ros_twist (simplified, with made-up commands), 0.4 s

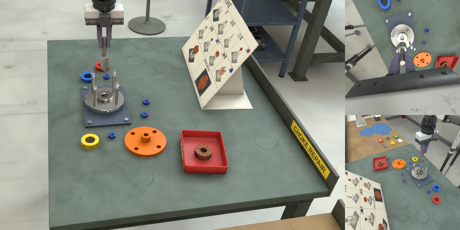R 675 -126 246, 0 0 -100, 98 -22 0, 14. Base. Camera 323 -1219 896, 39 68 -62, 90 -43 10

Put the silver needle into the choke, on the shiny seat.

twist: {linear: {x: 0.001, y: -0.001, z: -0.101}, angular: {x: 0.00, y: 0.00, z: 0.00}}
gripper: {position: 0.000}
cmd_vel: {linear: {x: 0.000, y: 0.000}, angular: {z: 0.000}}
